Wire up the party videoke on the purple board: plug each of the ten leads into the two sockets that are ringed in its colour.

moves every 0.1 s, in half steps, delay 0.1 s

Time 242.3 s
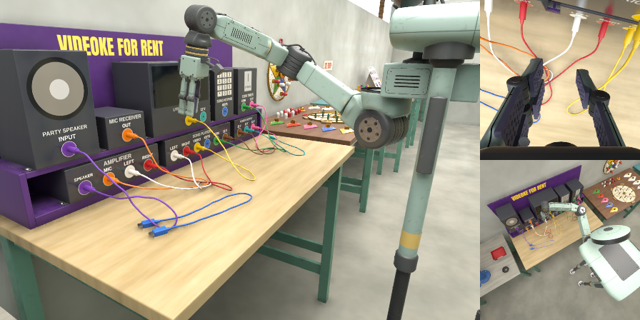C518 R462536484484599505527500596038e540505530

R494510379499460498500e451506447
R493514377499458498500e451510442
R492518380500458500500e451514439
R494524379500458500500e453516435
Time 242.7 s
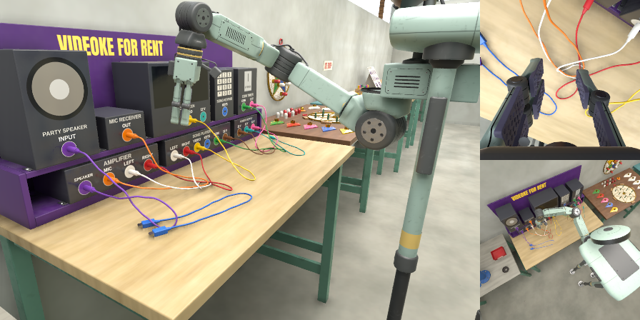C518 R461538458484599500497500600038e530506517

R494528381498462501500e454520434
R494534381497462500500e456522430
R493540387499462498500e460524429
R493552390500464500500e463530429
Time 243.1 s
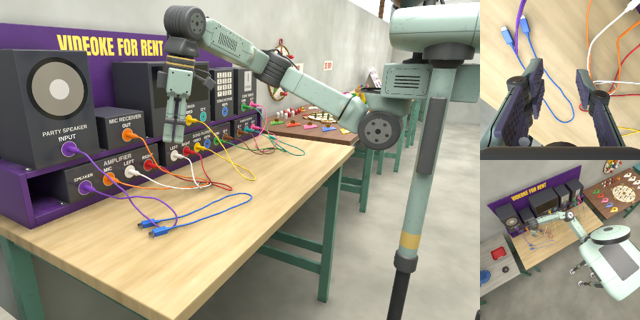C518 R459545432485599495468500595038e520511502

R494564394498466501500e466536432
R495578411498472501500e470544447
R494586430498480501500e474546459
R497580456500488500500e484538477
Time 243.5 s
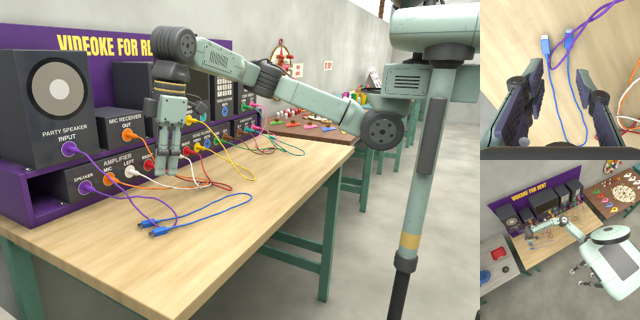C518 R458557413487599492449500586038e515517491

R498566478e491528492
R499540493e497520505
hold
hold
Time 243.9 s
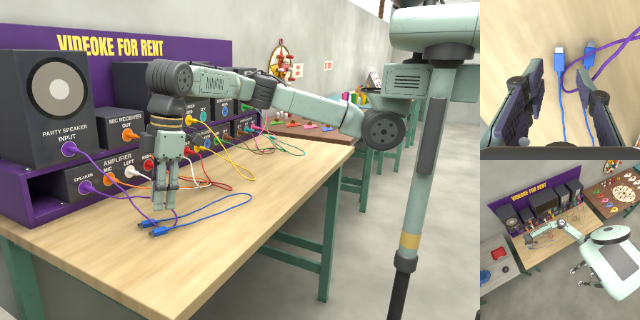C518 R458571407487599492444500583038e512524488

hold
R491518495500500500486
R481538487500498500500
R478554482
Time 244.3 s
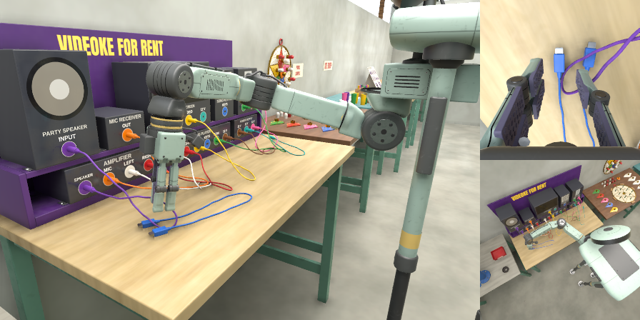C518 R457574406487599491444500583036e512526487

R478554482
R486548489
R495536497e498512501
R500522500
